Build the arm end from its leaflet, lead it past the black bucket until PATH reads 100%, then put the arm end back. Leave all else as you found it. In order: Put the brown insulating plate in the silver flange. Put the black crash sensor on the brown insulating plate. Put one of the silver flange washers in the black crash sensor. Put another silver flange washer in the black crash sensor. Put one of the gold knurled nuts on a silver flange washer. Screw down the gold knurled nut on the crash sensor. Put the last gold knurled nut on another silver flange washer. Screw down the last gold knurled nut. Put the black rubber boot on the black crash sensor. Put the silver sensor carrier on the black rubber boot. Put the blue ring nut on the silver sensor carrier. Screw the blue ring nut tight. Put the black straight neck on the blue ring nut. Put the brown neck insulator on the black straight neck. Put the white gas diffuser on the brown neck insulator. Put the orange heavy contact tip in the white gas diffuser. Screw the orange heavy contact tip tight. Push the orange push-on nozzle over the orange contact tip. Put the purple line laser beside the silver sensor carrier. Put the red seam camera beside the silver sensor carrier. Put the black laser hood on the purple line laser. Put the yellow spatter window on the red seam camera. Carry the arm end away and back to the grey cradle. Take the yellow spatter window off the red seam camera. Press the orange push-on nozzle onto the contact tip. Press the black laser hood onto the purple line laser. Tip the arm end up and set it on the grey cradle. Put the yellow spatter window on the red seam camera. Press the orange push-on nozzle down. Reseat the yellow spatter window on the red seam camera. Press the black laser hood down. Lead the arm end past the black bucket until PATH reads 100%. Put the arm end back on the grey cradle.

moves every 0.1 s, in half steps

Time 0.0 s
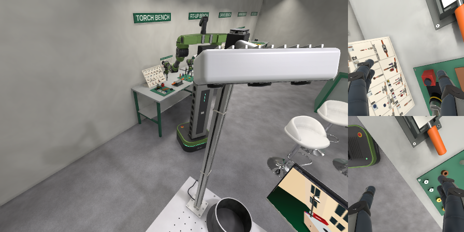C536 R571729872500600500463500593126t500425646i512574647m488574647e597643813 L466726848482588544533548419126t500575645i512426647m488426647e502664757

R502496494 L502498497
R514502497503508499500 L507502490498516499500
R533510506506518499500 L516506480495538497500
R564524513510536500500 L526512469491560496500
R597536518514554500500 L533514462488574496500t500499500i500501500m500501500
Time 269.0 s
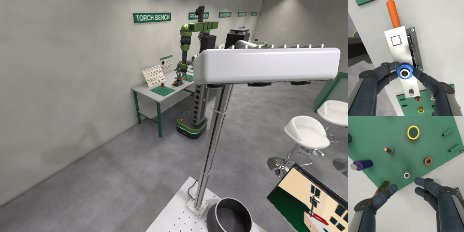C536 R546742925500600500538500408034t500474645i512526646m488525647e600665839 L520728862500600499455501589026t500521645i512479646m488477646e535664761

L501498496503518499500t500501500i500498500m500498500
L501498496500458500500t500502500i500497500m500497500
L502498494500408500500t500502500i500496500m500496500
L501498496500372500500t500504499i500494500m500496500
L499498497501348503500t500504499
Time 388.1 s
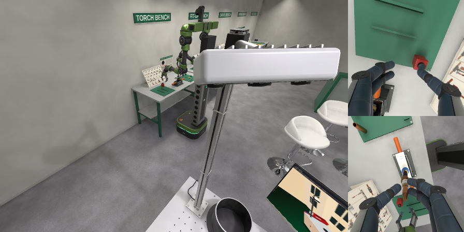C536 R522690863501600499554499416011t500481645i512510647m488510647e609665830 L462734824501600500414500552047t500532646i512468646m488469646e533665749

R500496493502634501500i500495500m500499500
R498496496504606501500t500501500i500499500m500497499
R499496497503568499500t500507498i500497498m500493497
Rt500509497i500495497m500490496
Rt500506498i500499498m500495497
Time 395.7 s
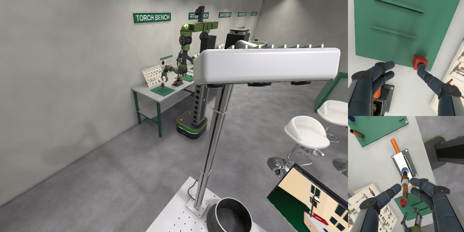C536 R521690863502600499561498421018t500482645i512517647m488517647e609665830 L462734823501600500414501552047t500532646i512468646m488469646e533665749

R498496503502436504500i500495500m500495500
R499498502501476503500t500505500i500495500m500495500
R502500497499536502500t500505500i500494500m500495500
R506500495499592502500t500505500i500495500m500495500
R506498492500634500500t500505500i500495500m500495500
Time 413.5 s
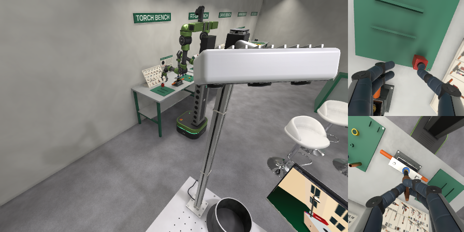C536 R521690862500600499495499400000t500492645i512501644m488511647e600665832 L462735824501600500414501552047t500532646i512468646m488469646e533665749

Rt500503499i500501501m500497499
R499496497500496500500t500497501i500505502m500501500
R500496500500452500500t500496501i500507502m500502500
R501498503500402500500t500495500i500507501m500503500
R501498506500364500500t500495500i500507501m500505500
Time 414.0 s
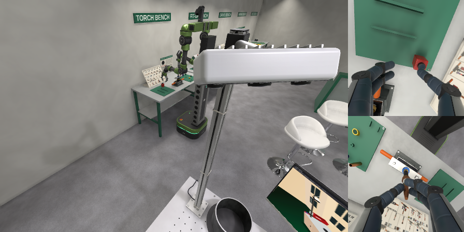C536 R521690862501600499507499400005t500487646i512506645m488513647e601665831 L462734823501600500414501552047t500532646i512468646m488469646e533665749

R500498507501348503500t500493500i500509501m500505500
R498498506501366503500t500495500i500508501m500503500
R497498505501396506500t500497500
R498498503502436504500
R499498502501466503500t500506500i500496500m500495500
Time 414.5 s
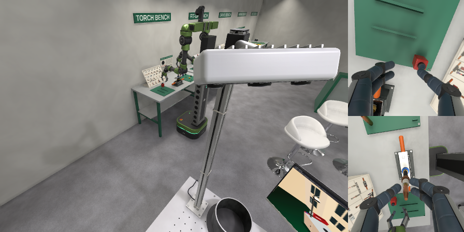C536 R521690863501600499577499436018t500481646i512516647m488517647e611665829 L462734824501600500414501552047t500532646i512468646m488469646e533665749

R501498498
R502498497500504500500t500506500i500495500m500494500
R505500496500548500500t500506500i500495500m500494500
R506500495500596500500t500506500i500495500m500494500
R506500492500636500500t500501500i500495500m500494500
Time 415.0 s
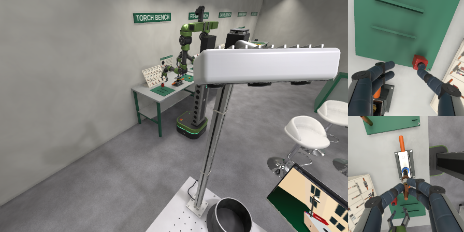C536 R521690863501600499569499427004t500488647i512509647m488510647e610665830 L462734824501600500414501552047t500532646i512468646m488469646e533665749

R504498491502652501500t500501499i500495500m500499499
R500498493503636499500t500509496i500497498m500494497
R499498494503606499500t500516493i500494496m500491495
R499496497503566499500t500520491i500491495m500486494
Rt500513494i500495497m500489495
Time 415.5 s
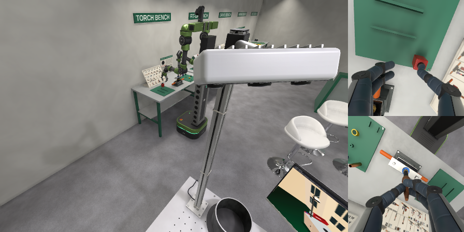C536 R521690862500600499495499400000t500491645i512502644m488510647e600665832 L462735824501600500414501552047t500532646i512468646m488469646e533665749

Rt500503499i500501501m500496499
R499496497500496500500t500497501i500505502m500501500
R500498500500452500500t500495501i500506502m500502500
R501498503500404500500t500495500i500506501m500503499
R501500506500364500500t500495500i500506501m500504500
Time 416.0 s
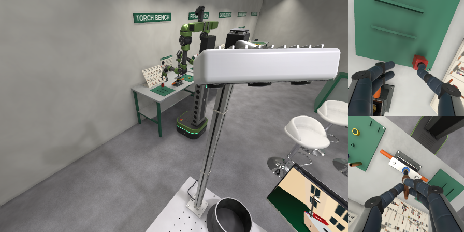C536 R521690862500600499507499400005t500487646i512506645m488512647e601665831 L462734823501600500414501552047t500532646i512468646m488469646e533665749

R500498507499348502500t500493499i500510501m500506500
R498498506501366503500t500496499m500504500
R497496505501396506500i500507501
R499498502502434504500
Rt500504500i500497500m500495499
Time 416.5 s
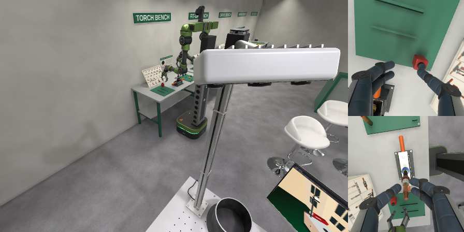C536 R521690863501600499577499436018t500482645i512516646m488517647e611665829 L462734824501600500414501552047t500532646i512468646m488469646e533665749

Rm500494499
R501500498499504502500t500504500i500495500m500494500
R505500496500548500500t500505500i500496500m500495500
R506500495500596500500i500496500m500496500
R506498492500636500500t500504500i500495500m500495500
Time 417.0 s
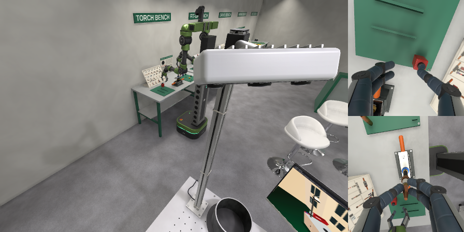C536 R521690863501600499569499428006t500487646i512511646m488510647e610665829 L462734824501600500414501552047t500532646i512468646m488469646e533665749

R503498492502652501500t500499500m500499500
R500496493503636499500i500495500
R499496494503606499500t500504498i500499499m500496498
R499496497503568499500t500511496i500495497m500491496
R501498498t500513495i500494497m500489496
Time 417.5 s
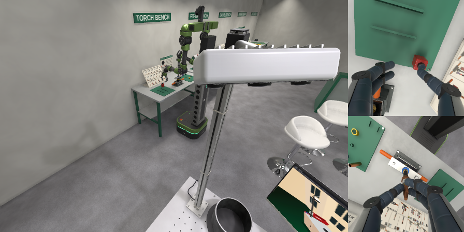C536 R521690862500600499495499400002t500489645i512505645m488509647e600665832 L462735823501600500414501552047t500532646i512468646m488469646e533665749

Rt500507497i500499499m500494497
Rt500498500i500508502m500502499
Rt500492501i500514503m500507500
Rt500491501i500513502m500507500
Rm500506500
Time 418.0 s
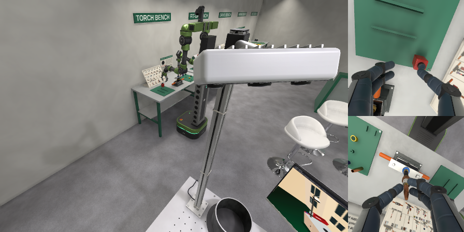C536 R521690862500600500489500401012t500484645i512513646m488515647e599665832 L462734823501600500414501552047t500532646i512468646m488469646e533665749

Rt500497500m500503500
Rm500501500
hold
R503498499500492500500
R502498501500450500500
R502498504500402500500
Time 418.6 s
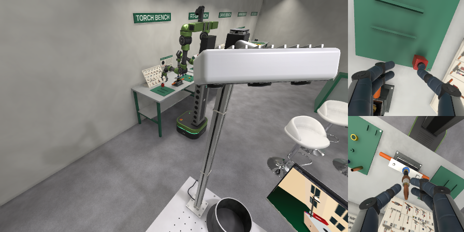C536 R521690862500600500494500400018t500481645i512517647m488517647e599665832 L462734824501600500414501552047t500532646i512468646m488469646e533665749

R501500506500362500500
R500498507501348503500
R498498506501366503500
R497496505502396504500
R498498503502436504500
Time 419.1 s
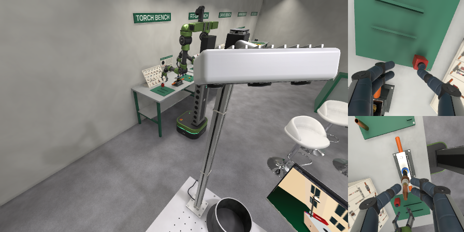C536 R521690863502600499571498430019t500481645i512517647m488517647e610665830 L463734823501600500414500552047t500532646i512468646m488469646e533665749

R499498502502466504500t500504500i500496500m500496500
R500498500501486503500t500505500i500495500m500495500
R504498498499504502500i500495500m500495500
R505498496500548500500t500505500i500495500m500495500
R506500495500596500500t500505500i500495500m500495500
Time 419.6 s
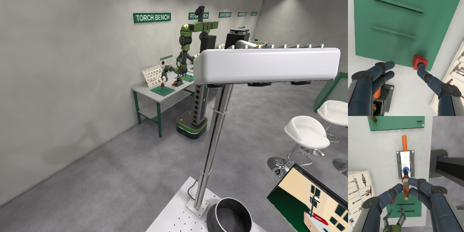C536 R521689863500600500578500437008t500487645i512512647m488512647e611665829 L462734824501600500414501552047t500532646i512468646m488469646e533665749

R506500492500636500500t500505500i500495500m500495500
R501498491500652500500t500499500i500495500m500495500
R500498493502636501500t500502500i500497500m500499500
R499496494503606499500t500508497i500496498m500495498
R501498496503568499500t500514494i500493496m500490495
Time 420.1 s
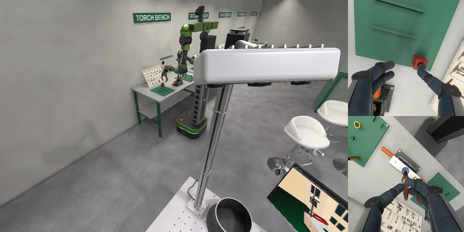C536 R521690862500600499505499400003t500488646i512506646m488511648e602665831 L462735824501600500414501552047t500532646i512468646m488469646e533665749

Rt500512495
R501498498t500502499i500500501m500497499
R501496498500496500500t500496501i500505503m500501500
R500496500500452500500t500494501i500507502m500502500
R501498503500402500500t500494501i500507501m500503500
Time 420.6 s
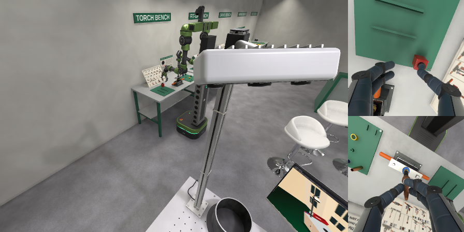C536 R521689862500600500494500400004t500488646i512506646m488512648e600665832 L462734824501600500414501552047t500532646i512468646m488469646e533665749

R501500506500362500500t500494500i500507500m500505500
R500498507502348501500t500494500i500509501m500506500
R498498506501366503500t500497499m500504499
R497496505502396504500i500505500m500502499
R498498503502436504500t500501500
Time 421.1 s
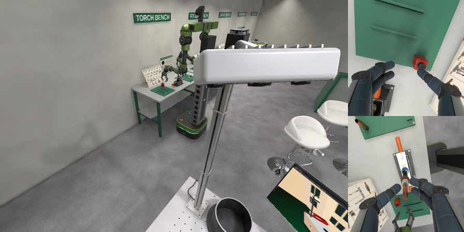C536 R521690863501600499572498430018t500481645i512516647m488518647e610665830 L462734824501600500414500552047t500532646i512468646m488469646e533665749

R499498502501466503500t500504500i500495500m500495500
Rt500505500i500495500
R501500498499504502500t500505500i500495500m500495500
R505500496500548500500t500505500i500494500m500494500
R506498495500596500500t500505500i500495500m500494500
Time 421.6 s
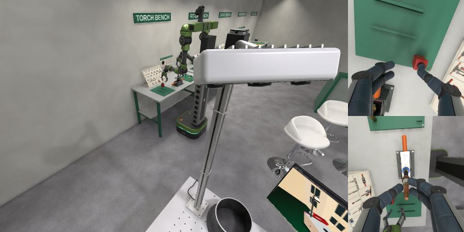C536 R521690863500600499578499437008t500487646i512511647m488512647e611665829 L462734824501600500414501552047t500532646i512468646m488469646e533665749

R506498492500636500500t500505500i500495500m500494500
R503498492502652501500t500500499i500495500m500497500
R500498493503636499500t500507497i500496498m500495498
R499496494503606499500t500512494i500493496m500491495
R501496496503568499500t500517492i500491494m500487493
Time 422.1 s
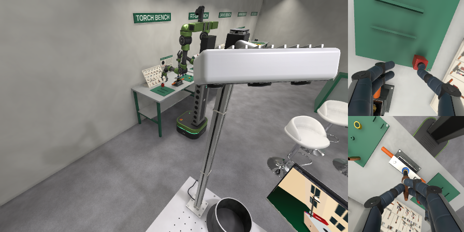C536 R521690862500600499505499400000t500490645i512503645m488510647e602665831 L462735824501600500414501552047t500532646i512468646m488469646e533665749

Rt500511495i500495497m500490495
Rt500502499i500501501m500496499
R501496498500496500500t500497501i500505503m500500501
R500496500500452500500t500496501i500506503m500502501
R501498503500402500500t500495501i500506502m500503500
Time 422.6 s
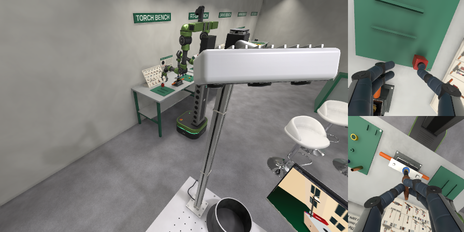C536 R521689862500600500494500400002t500488645i512504645m488511648e600665832 L462734823501600500414501552047t500532646i512468646m488469646e533665749

R501500506500362500500t500495500i500506500m500504499
R500498507500348500500t500492500i500510500m500506499
R498498506501366503500t500494499i500509500
R497496505502396504500t500498500i500507501m500503500
R498498503502436504500t500501500i500504501m500501500
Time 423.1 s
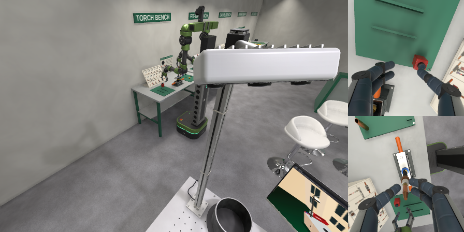C536 R521690863502600499572498430019t500480645i512515646m488517647e610665830 L462734824501600500414500552047t500532646i512468646m488469646e533665749

R497498501502466504500t500503501i500497501m500495500
Rt500505500m500494499
R502500497499504502500t500505500i500495500m500494500
R505500496500548500500t500506500i500494500m500494500
R506498495500596500500t500505500i500494500m500495500
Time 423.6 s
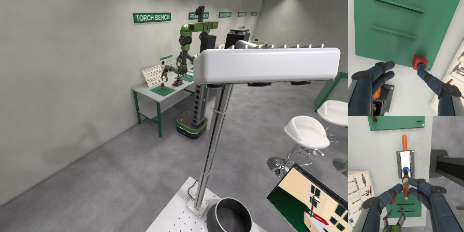C536 R521690863500600500578500437008t500486646i512511647m488511647e611665829 L462734824501600500414501552047t500532646i512468646m488469646e533665749

R506498492500636500500t500505500i500494500m500494500
R503498492502652501500t500502499i500499499m500498499
R500498493502636501500t500508496i500496497m500494497
R501498496503606499500t500513493i500492496m500490495
R501496496503566499500t500516492i500490495m500487494
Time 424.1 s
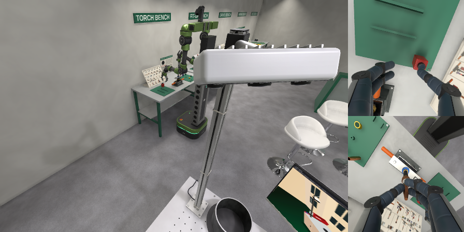C536 R521690862500600499505499400000t500489645i512504645m488509647e602665831 L462735824501600500414501552047t500532646i512468646m488469646e533665749

R502496497501536498500t500511495i500494498m500490496
Rt500502500i500502501m500497499
R501496498500504500500t500498501i500506502m500501500
Rt500496501i500507502m500502500
Rt500495500i500507501m500503500
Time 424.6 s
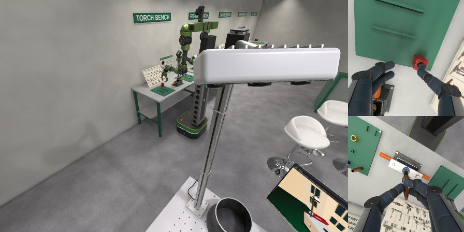C536 R521690862500600500489500401003t500488645i512505645m488511647e599665832 L462734823501600500414501552047t500532646i512468646m488469646e533665749

Rt500495500i500507501m500504500
Rt500495500i500509501m500506500
Rt500497500i500508501
hold
Rt500498500i500504500
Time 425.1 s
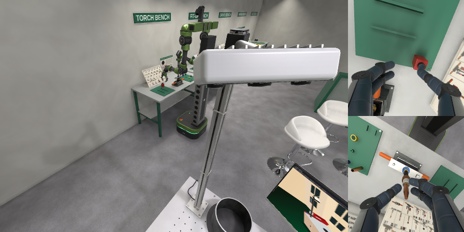C536 R521689862500600500490500401017t500482645i512515646m488517647e599665832 L462734824501600500414501552047t500532646i512468646m488469646e533665749

Ri500503500
Rt500499500m500501499
hold
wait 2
R503498499500488500500t500501500
R503498499500476500500t500504499i500498500m500497500
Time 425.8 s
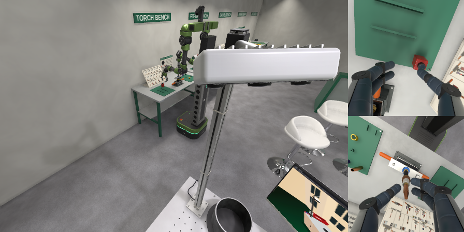C536 R521689862500600500492500400020t500481645i512518646m488518646e599665832 L462734824501600500414501552047t500532646i512468646m488469646e533665749

R503500499500476500500t500503500
R503500499t500505500i500496500m500496500
R503500499i500496500m500496500
Rt500504500i500496500m500496500
Rt500505500i500496500m500496500
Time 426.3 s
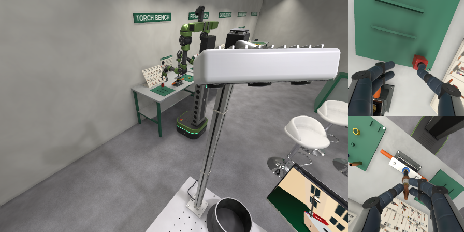C536 R521690862500600500501500400009t500487645i512513646m488513646e601665832 L462734823501600500414501552047t500532646i512468646m488469646e533665749

Ri500496500m500496500
Rt500505500i500496500m500496500
Rt500499500i500496500m500498500
R501498498500506500500i500496500m500501500
R502500497500514500500i500496500
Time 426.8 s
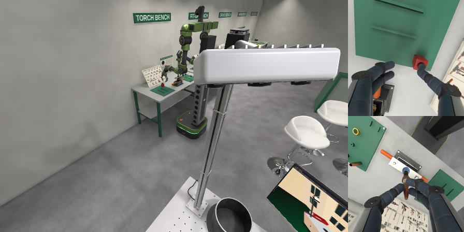C536 R521689862500600500500500400004t500488646i512508646m488511647e601665832 L462734824501600500414501552047t500532646i512468646m488469646e533665749

R501500498500518500500t500502499i500500499m500498499
R502500497500520500500t500509497i500497498m500493498
Rt500514494i500493496m500489496
R502498497500510500500t500514494i500492497m500489496
Rt500513493i500493497m500488495
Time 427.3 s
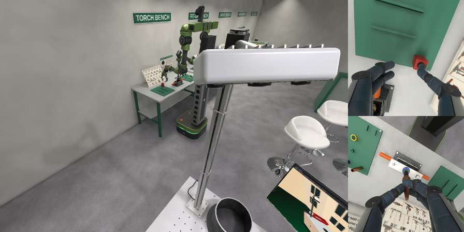C536 R521690862500600500490500401000t500491645i512501643m488510647e599665832 L462734824501600500414501552047t500532646i512468646m488469646e533665749

R502498497t500513493i500495498m500487494
Rt500514493
Rt500513494m500486494
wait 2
Rt500507497i500498499m500493497
Rt500501500i500501500m500499500
Rt500499500i500502500m500502500
Rt500498500i500503500m500503500
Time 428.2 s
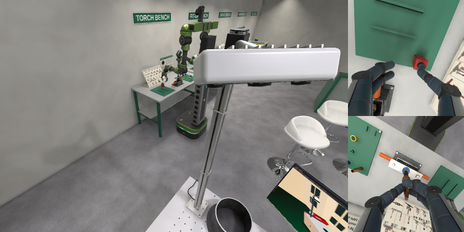C536 R521690862500600500489500401000t500490645i512501643m488511647e599665832 L462734824501600500414501552047t500532646i512468646m488469646e533665749

Rt500497499i500504500m500504499
Rt500493500i500511502m500507500
Rt500491500i500512503m500505500
Rt500494501i500511503
Ri500507502
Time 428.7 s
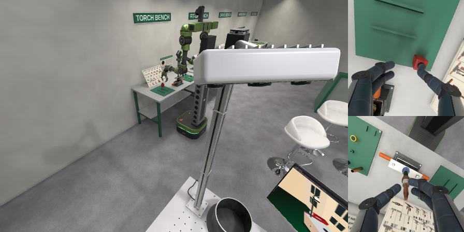C536 R521690862500600500489500401018t500481645i512514646m488518646e599665832 L462734823501600500414501552047t500532646i512468646m488469646e533665749

Ri500505501
hold
hold
R501498503501462498500t500501500i500500501m500499500
R499498504501424498500i500499500
R501498506500392500500i500499500
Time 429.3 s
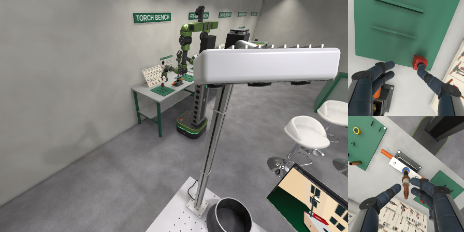C536 R521690862501600500510499400019t500481646i512517647m488517646e601665832 L462735824501600500414501552047t500532646i512468646m488469646e533665749

R501500506502378501500
R501498506501374503500
R498498506501380503500t500504500i500496500m500497500
R497496505501410503500t500505500i500495500m500496500
R498498503t500505500i500495500m500496500
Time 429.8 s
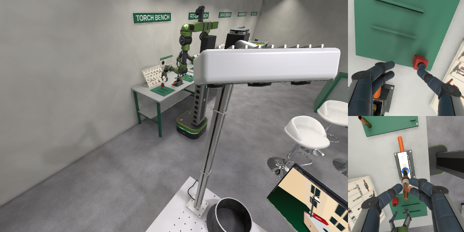C536 R521690863501600500575499433012t500485646i512514647m488514646e610665830 L462734824501600500414501552047t500532646i512468646m488469646e533665749

Rt500505500i500495500m500496500
R501500498501492503500t500505500i500495500m500496500
Rt500505500i500495500m500496500
Rt500505500i500494500m500501500
Rt500503499i500498499m500498499
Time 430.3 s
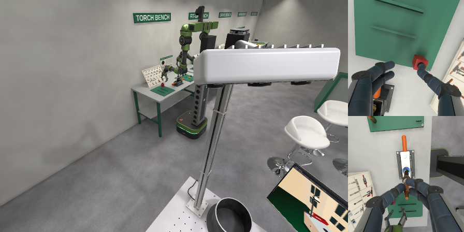C536 R520689864500600500579500438002t500490646i512507647m488512647e611665829 L462734824501600500414501552047t500532646i512468646m488469646e533665749

Rt500508496i500495497m500493497
Rt500513493i500492495m500488495
R504498498500504500500t500508496i500496498m500492497
R504498498500530500500m500491497
R505498496500558500500i500499500
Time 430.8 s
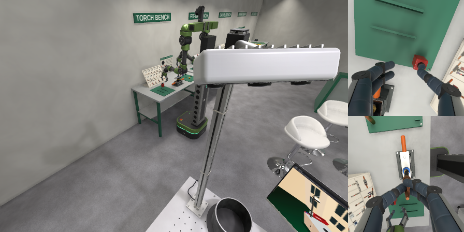C536 R521690864500600500574500433000t500492645i512502644m488511646e611665829 L462734824501600500414501552047t500532646i512468646m488469646e533665749

R506498495500582500500t500508497
R505498493500588500500
R503498495502568501500t500508496i500498499
Rt500509496m500490496
R501498498501518498500t500510495i500497499m500489496
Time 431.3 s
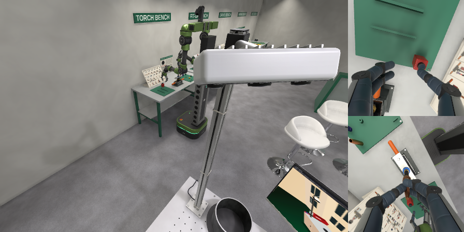C536 R521690863500600500539500408000t500492645i512502644m488511646e607665830 L462735824501600500414501552047t500532646i512468646m488469646e533665749

Rt500511495i500496499
Ri500496498m500488495
Rt500512494i500496498
Rm500487495
Ri500496498
R502498497500504500500t500513494
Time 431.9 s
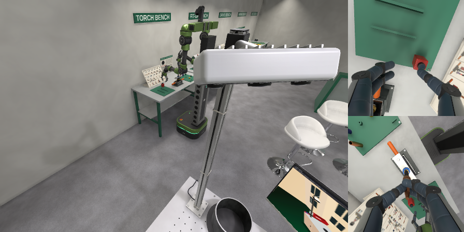C536 R521690863501600500537500407000t500492645i512501644m488511646e606665831 L462734824501600500414501552047t500532646i512468646m488469646e533665749

R503498495502526501500
R503498495502554501500m500486494
R502498494502576501500i500495498
R502498494500582500500
R501498496500564500500
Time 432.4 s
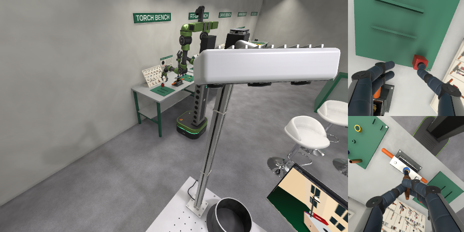C536 R521690863500600500501500400000t500492645i512500644m488511646e602665831 L462734824501600500414501552047t500532646i512468646m488469646e533665749

R501498496
hold
hold
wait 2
Rt500510495i500497498m500489496
Rt500504499i500499500m500496499
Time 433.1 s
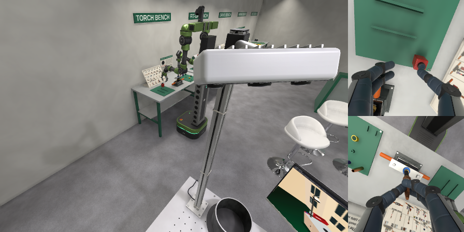C536 R521690862500600500489500401000t500491645i512501644m488511647e599665832 L462734824501600500414501552047t500532646i512468646m488469646e533665749

Rt500499500i500501500m500501500
Rt500498500i500502500m500502500
Rt500497500i500504500m500503500
Rt500496500i500505500m500504500
Rt500491500i500513502m500507500
Ri500513502m500504500
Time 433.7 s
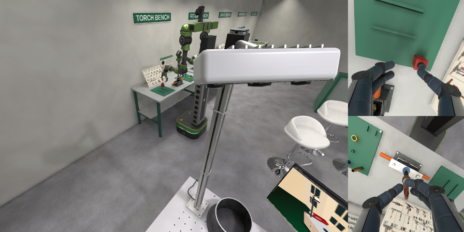C536 R521690862500600500490500401011t500484645i512509645m488517647e599665832 L462734823501600500414501552047t500532646i512468646m488469646e533665749

Ri500511502
Rt500498500
Ri500503501
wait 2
R503498499500462500500t500502499i500499499m500498499
R503498502500426500500t500505499i500496499m500495499
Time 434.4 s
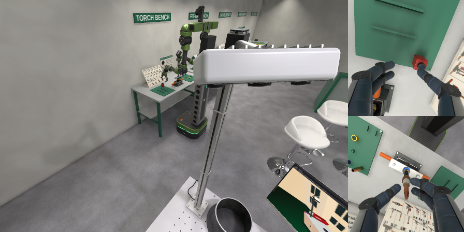C536 R521690862500600500492500400019t500481645i512517646m488518647e599665832 L462734824501600500414501552047t500532646i512468646m488469646e533665749

R502498504500394500500t500501500i500499500m500498500
R502500504499380502500t500503499i500497499m500497499
R501500506501374503500t500498501i500502501m500502501
R499498504501380503500t500502501i500497501m500497501
R497496505502410504500t500503501i500497501m500497501
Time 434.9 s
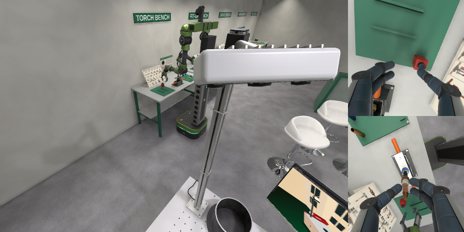C536 R521690863501600499562499422015t500483645i512515646m488515647e609665830 L462734823501600500414501552047t500532646i512468646m488469646e533665749

Rt500504500i500495500m500495500
R499498502t500505500i500494500m500494500
Rt500505500i500495500m500494500
Rt500505500i500495500m500499500
Rt500501500m500498499
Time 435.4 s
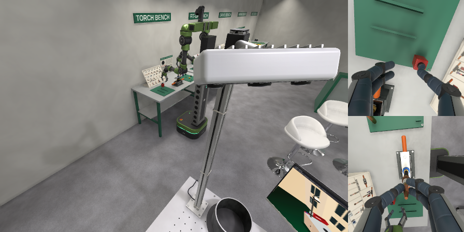C536 R521689863500600500578500438003t500489646i512508647m488510648e612665829 L462734824501600500414501552047t500532646i512468646m488469646e533665749

Rt500506497i500496498m500493497
Rt500510494i500493496m500489495
Rt500507497i500497498m500492497
R504498498500504500500i500498499m500491497
R505498496500528500500
